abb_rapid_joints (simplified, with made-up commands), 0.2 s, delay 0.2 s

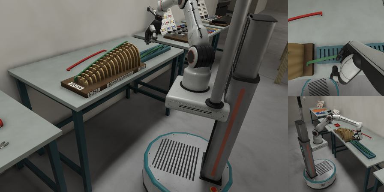R joints 54 39 69 -9 89 -34, 490 -430 934, -21 62 -75, 63 -50 -59, 13, tips 24 42 154, 25 91 156, 9 62 105, -14 57 94, -30 55 85. Torso joints 453. Base. Camera 10 1063 1381, 27 -81 -51, -94 -35 6
MoveAbsJ [54.4,39.1,68.6,-8.8,89.1,-34.4], v10, fine, tool0;
g_MoveTo 13.3;
Set_thumb [24.3,41.8,154.1];
Set_index [24.6,91.1,156.4];
Set_middle [8.9,61.6,105.2];
Set_ring [-13.7,57.3,93.8];
Set_little [-30.3,55.1,84.6];
Set_torso [452.7];
Set_base [0.0,0.0,0.0];

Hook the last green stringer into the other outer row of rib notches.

MoveAbsJ [54.0,36.2,73.4,-2.6,76.5,-45.9], v150, fine, tool0;
g_MoveTo 13.2;
Set_index [24.5,91.1,156.3];
Set_middle [8.9,61.6,105.4];
Set_ring [-13.7,57.4,93.2];
Set_little [-29.6,55.1,84.0];
Set_base [-0.1,0.0,0.0];
